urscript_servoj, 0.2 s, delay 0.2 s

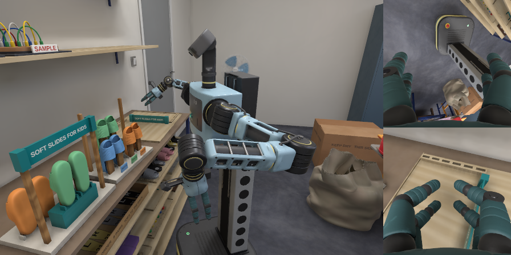R joints 107 142 -93 112 -72 55 -118, 300 -610 188, 81 -3 -58, -10 -99 -8, 19, tips 19 -17 131, 19 18 131, -19 18 131, -19 -18 131. L joints 104 118 -95 123 -68 105 -78, 241 413 138, -13 -37 -92, 6 -93 36, 112, tips 19 66 131, 19 -66 131, -19 -66 131, -19 66 131. Torso joints 657. Base. Camera 399 956 594, -25 -90 -37, -96 27 -2
servoj([1.8722, 2.4833, -1.6150, 1.9599, -1.2519, 0.9648, -2.0668]) # right
rq_move(212) # right
set_thumb([0.019, -0.017, 0.131]) # right
set_index([0.019, 0.018, 0.131]) # right
set_middle([-0.019, 0.018, 0.131]) # right
set_ring([-0.019, -0.018, 0.131]) # right
servoj([1.8208, 2.0590, -1.6552, 2.1431, -1.1942, 1.8372, -1.3552]) # left
rq_move(0) # left
set_thumb([0.019, 0.066, 0.131]) # left
set_index([0.019, -0.066, 0.131]) # left
set_middle([-0.019, -0.066, 0.131]) # left
set_ring([-0.019, 0.066, 0.131]) # left
set_torso([0.657])
set_base([0.000, 0.000, 0.0000])

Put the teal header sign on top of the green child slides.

servoj([1.7549, 2.4834, -1.7500, 1.9508, -1.6349, 0.6899, -1.6892]) # right
set_index([0.019, 0.017, 0.131]) # right
